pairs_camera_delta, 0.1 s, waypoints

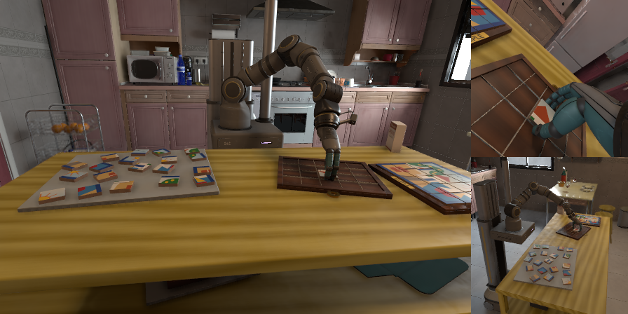R 243 39 659, -1 94 34, -19 33 -92, 44, tips 13 11 105, 18 67 106, 3 67 105. Base. Camera 1095, 2 -94 -33

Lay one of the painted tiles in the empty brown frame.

position x=+0 y=-1 z=-1 rotation rx=+0.1 ry=-0.6 rz=+0.2 grip=+3 thumb thumb_x=+0 thumb_y=-2 thumb_z=+0 index index_x=+0 index_y=+2 index_z=+0 middle middle_x=+0 middle_y=+2 middle_z=+0 | base forward=+0 left=+1 turn_left=+0.0
